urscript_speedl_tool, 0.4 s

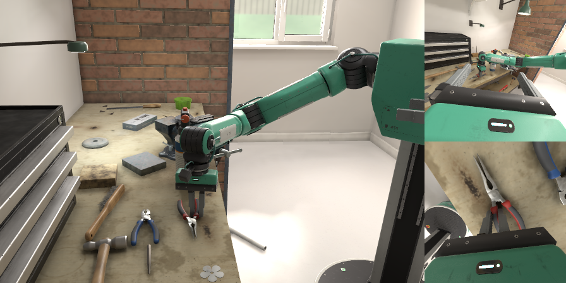R -33 543 860, 1 100 -8, -99 2 11, 14. L 388 183 667, -78 7 62, 62 3 78, 110. Camera 557, 1 36 93, 100 -2 0

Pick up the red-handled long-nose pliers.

speedl(in_tool([-0.001, -0.002, -0.002, 0.00, 0.00, 0.00]), a=5) # right
rq_move(255) # right
speedl(in_tool([0.000, 0.000, 0.000, 0.00, 0.00, 0.00]), a=5) # left
rq_move(0) # left
